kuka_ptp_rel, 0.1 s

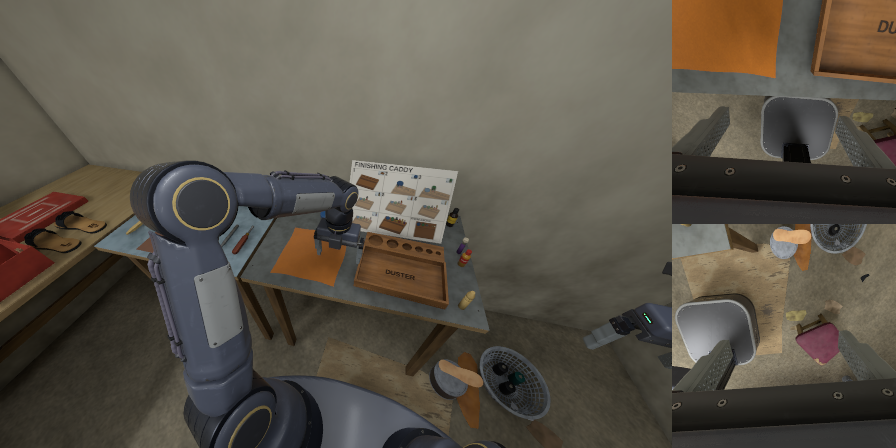R joints 34 2 1 93 -18 74 -29, 335 -472 260, 0 0 -100, 0 -100 0, 110. L joints -18 28 -1 96 -21 64 27, 461 129 191, 0 0 -100, 0 -100 0, 110. Torso joints 502. Base. Camera 52 21 723, 70 20 -69, 27 -96 0

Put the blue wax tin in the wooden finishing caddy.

R: PTP_REL {A1 0.00, A2 0.01, A3 -0.01, A4 -0.09, A5 0.01, A6 0.15, A7 0.00}
